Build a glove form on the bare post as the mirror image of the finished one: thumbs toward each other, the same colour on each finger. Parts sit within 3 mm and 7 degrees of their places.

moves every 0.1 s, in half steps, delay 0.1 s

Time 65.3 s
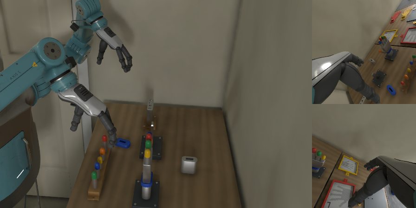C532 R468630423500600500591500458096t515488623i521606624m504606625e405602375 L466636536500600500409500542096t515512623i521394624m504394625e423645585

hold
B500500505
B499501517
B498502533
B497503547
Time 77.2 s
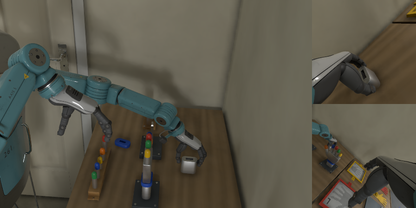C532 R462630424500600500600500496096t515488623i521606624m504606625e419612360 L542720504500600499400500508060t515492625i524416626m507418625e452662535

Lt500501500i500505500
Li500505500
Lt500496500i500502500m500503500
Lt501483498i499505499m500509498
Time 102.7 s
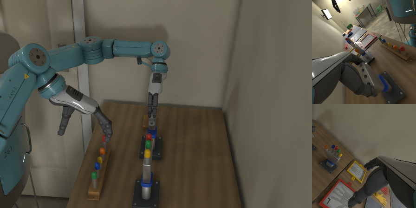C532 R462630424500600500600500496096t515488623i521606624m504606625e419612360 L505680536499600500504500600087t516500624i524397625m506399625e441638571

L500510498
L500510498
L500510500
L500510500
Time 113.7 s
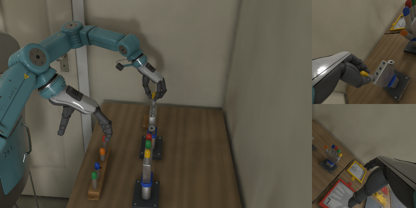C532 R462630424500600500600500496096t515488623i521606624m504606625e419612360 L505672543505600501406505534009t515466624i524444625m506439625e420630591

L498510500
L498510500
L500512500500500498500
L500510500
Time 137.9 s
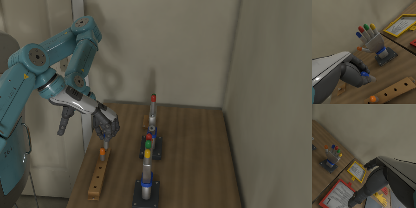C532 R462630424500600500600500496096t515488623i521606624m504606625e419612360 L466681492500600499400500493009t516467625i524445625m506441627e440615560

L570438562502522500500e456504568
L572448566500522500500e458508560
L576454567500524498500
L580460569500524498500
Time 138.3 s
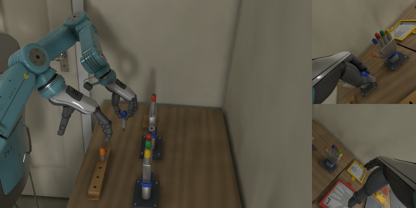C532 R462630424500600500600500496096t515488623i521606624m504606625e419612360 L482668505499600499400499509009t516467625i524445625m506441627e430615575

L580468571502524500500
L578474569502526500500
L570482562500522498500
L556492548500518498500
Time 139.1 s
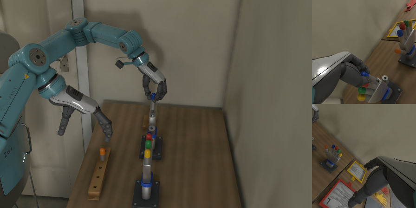C532 R462630424500600500600500496096t515488623i521606624m504606625e419612360 L505664526500600500406500534009t516467625i524446625m507441627e428624582

hold
L500502498
hold
hold
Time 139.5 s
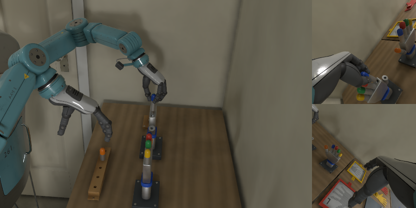C532 R462630424500600500600500496096t515488623i521606624m504606625e419612360 L505665526500600500406500534009t516467625i524446625m507441627e428624582

hold
L498502500
L498506500
L500510500502502498500e496496502
L500512500
L500510498
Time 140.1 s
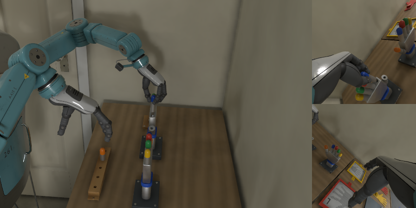C532 R462630424500600500600500496096t515488623i521606624m504606625e419612360 L505666526501600501406500534009t516467625i524446625m507441627e428624583

L500512500
L500512500
L498512500
L498512498
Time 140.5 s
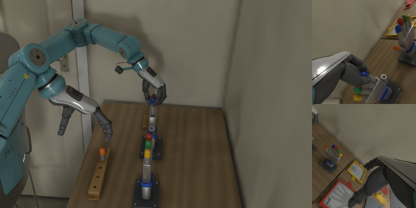C532 R462630424500600500600500496096t515488623i521606624m504606625e419612360 L505668526501600501406501535009t516467625i524446625m507441627e428625583

L500512498502498498500
L500510500
L498510500
L500506500
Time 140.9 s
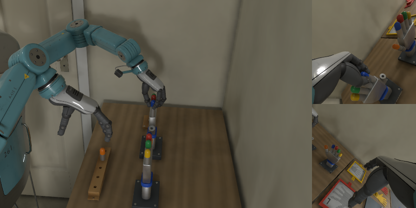C532 R462630424500600500600500496096t515488623i521606624m504606625e419612360 L505671525502600502406501534009t516467625i524446625m507441627e428625583

hold
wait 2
L500502500t499489497i499503499m499508497
L500500500t500496499i500501500m500503499
L500498502t500501500i500499500m500499500
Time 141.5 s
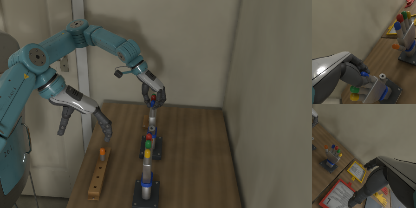C532 R462630424500600500600500496096t515488623i521606624m504606625e419612360 L505671525502600502406501534009t515467625i524446625m506441627e428626583

L500496502t500501500i500499500
L500492500t500502500i500498500m500498500
L500486498t500502500i500497500m500498500
L498472496500496500500t500505500i500492500m500494499
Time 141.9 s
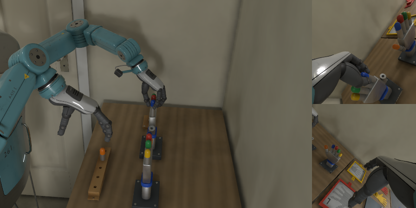C532 R462630424500600500600500496096t515488623i521606624m504606625e419612360 L505670525502600502406501534014t515470625i524444626m506438627e428625583

L492460492500490500500t500509500i500487500m500490499
L476456482500474500500t500513500i500484500m500487499
L458464472500460500500t500508499m500491499e494458484
L440492466498452502500
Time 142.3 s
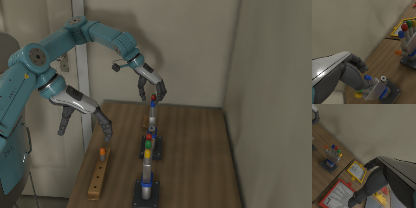C532 R462630424500600500600500496096t515488623i521606624m504606625e419612360 L501662523502600502402501521037t515480625i524429626m507427626e428622582

L428522464498452502500
L426548470498456500500
L426564474498460500500
L426574478498464502500e518498480
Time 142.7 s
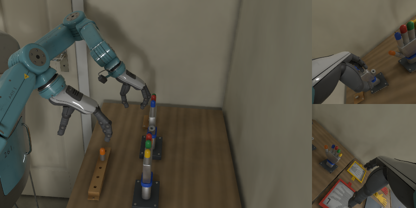C532 R462630424500600500600500496096t515488623i521606624m504606625e419612360 L486668516501600501401501487042t515482624i524425625m507425625e427616579

L430576480498466502500e524498472
L432578482498468502500
L434582484498468502500
L438584486500470500500
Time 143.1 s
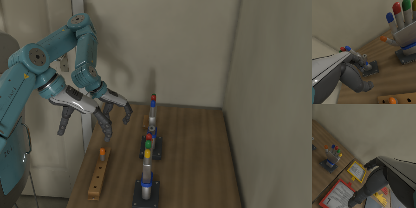C532 R462630424500600500600500496096t515488623i521606624m504606625e419612360 L471684512500600500407500464042t515482624i524425625m507425625e433617573

L444586486500472500500
L454586488498476500500e546542450
L468582492498482502500e536546458
L482566496500490502500e526540472
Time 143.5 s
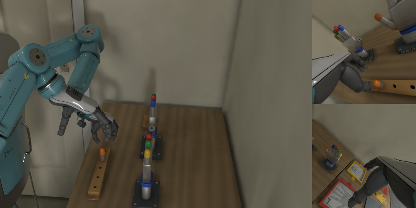C532 R462630424500600500600500496096t515488623i521606624m504606625e419612360 L460703509500600500416500446042t515482624i524425625m507425625e442624563

Re496494500 L494548498e516528484
L498524500
hold
hold
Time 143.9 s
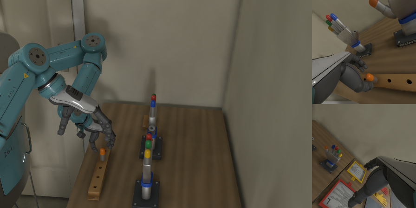C532 R462630424500600500600500497096t515488623i521606624m504606625e418612360 L458711509500600500417500444042t515482624i524425625m507425625e446631559

hold
hold
hold
L502512500t500495500i499505500m500505500
L502524498500500498500
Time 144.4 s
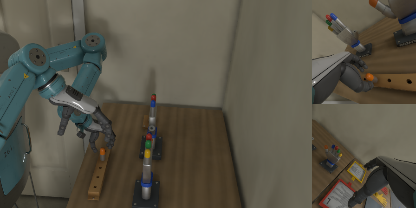C532 R462630424500600500600500496096t515488623i521606624m504606625e418612360 L458711509500600500417500444042t515482624i524425625m507425625e446631559

L500528498i500505500m500505500
L500526500t500496500i500505500m500505500
L500516500i500505500m500505500
Lt500497500i500505500m500505500
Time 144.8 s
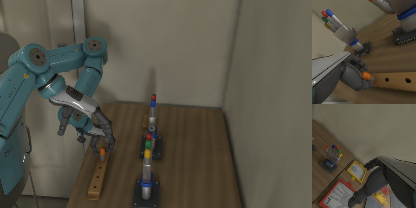C532 R462630424500600500600500496096t515488623i521606624m504606625e418612360 L458717509501600500417501444031t515477624i524431625m506431625e447635557

Lt500497500i500505500m500505500
Lt500496500i500505500m500505500
Lt500496500i500506500m500505500
Lt500496500i500506500m500505500
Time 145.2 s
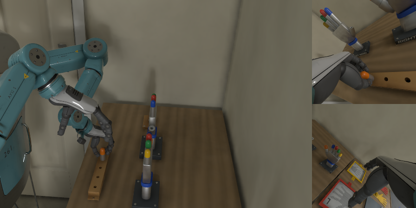C532 R462630424500600500600500496096t515488623i521606624m504606625e418612360 L458717509501600500417501444021t515473624i524438626m506437625e448635557

Lt500496500i500506500m500505500
Lt500501500i500506500m500500499
Lt500497499i500502499m500502499
Lt500492498i499503498m500504498
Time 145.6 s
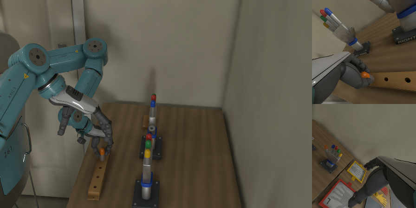C532 R462630424500600500600500496096t515488623i521606624m504606625e418612360 L458717509501600500417501444015t515472625i524443626m507440626e448635557

Lt501488497m500505498
hold
L500498500t501490498i499504499m499505498
L500486500m499506498
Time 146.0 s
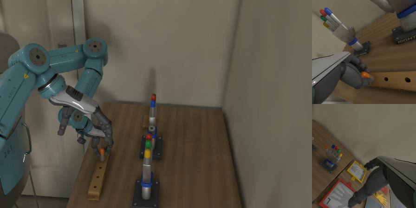C532 R462630424500600500600500496096t515488623i521606624m504606625e418612360 L458717509501600500417501444013t515470624i524443625m507440625e448635557

L500470500
L504456500500502500500
L510446500502504502500e486458514
L530432496506512504500e482444508
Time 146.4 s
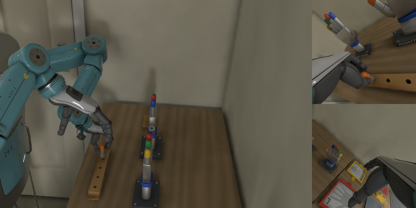C532 R462630424500600500600500496096t515488623i521606624m504606625e418612360 L458712509501600500417501445013t515470624i524444626m506440626e446632559

L550420492510520506500
L564416490514522508500
L570422488516522510500
L576426485518522508500
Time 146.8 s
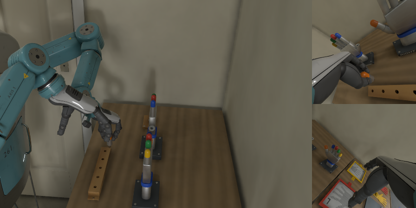C532 R462630424500600500600500496096t515488623i521606624m504606625e418612360 L468696508497600507411500455013t515470624i524444626m506440626e442620561

L578430487520522508500
L582434487522524508500e502472462
L586440491526526506500t501490497i499505498e504476458
L588456497528532504500t501488497e508488458
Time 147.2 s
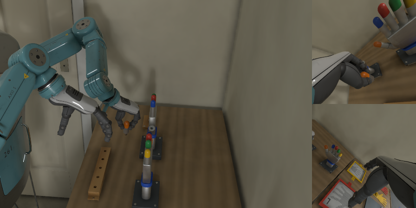C532 R462630424500600500600500496096t515488623i521606624m504606625e418612360 L484680505492597522405499470013t515470624i524444626m506440626e442614555

L582476507530536504500t501487496i499506498m500507497
L564500516526536502500
L542520522520532500500
L520530522510520500500
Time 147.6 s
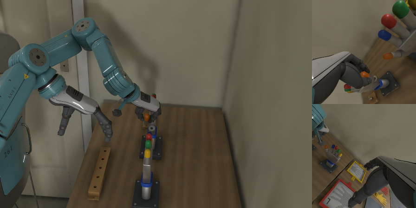C532 R462630424500600500600500496096t515488623i521606624m504606625e418612360 L502674507497590543400500494012t515469624i524444625m506440626e443613548

L506528516
L502518510500502498500
L500510504
hold
